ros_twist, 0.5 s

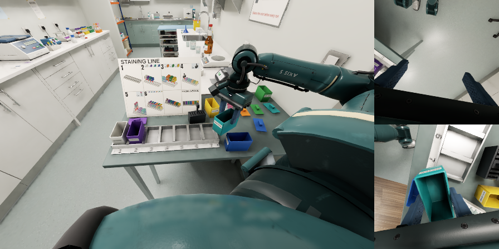R 312 -385 148, 0 0 -100, 100 1 0, 49. L 346 233 282, 0 0 -100, 0 100 0, 110. Base. Head -34 45. Camera 97 -46 468, 59 -40 -70, -57 -82 0

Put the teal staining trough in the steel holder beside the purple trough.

right_twist: {linear: {x: 0.128, y: 0.172, z: -0.006}, angular: {x: 0.01, y: 0.01, z: 0.69}}
right_gripper: {position: 0.043}
left_twist: {linear: {x: 0.000, y: 0.000, z: 0.000}, angular: {x: 0.00, y: 0.00, z: 0.00}}
left_gripper: {position: 0.110}
cmd_vel: {linear: {x: 0.000, y: 0.000}, angular: {z: 0.000}}
head: {pan: 0.00, tilt: 0.00}
